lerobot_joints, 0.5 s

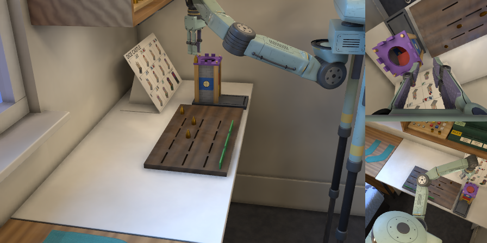R joints -24 111 75 75 73 109 149, 754 -165 277, 1 0 -100, 44 90 0, 32. Torso joints 619. Base. Camera 410 1566 770, 21 -88 -43, -98 -22 -3
{"j1.pos": -23.5, "j2.pos": 110.9, "j3.pos": 74.8, "j4.pos": 75.4, "j5.pos": 72.8, "j6.pos": 109.0, "j7.pos": 148.5, "grip.pos": 26, "t1.pos": 619.0, "forward.pos": 0.0, "left.pos": 0.0, "turn_left.pos": 0.0}

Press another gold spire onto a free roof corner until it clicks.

{"j1.pos": -32.3, "j2.pos": 103.3, "j3.pos": 80.7, "j4.pos": 85.3, "j5.pos": 77.5, "j6.pos": 100.1, "j7.pos": 130.6, "grip.pos": 26, "t1.pos": 619.0, "forward.pos": 0.0, "left.pos": 0.1, "turn_left.pos": 0.0}
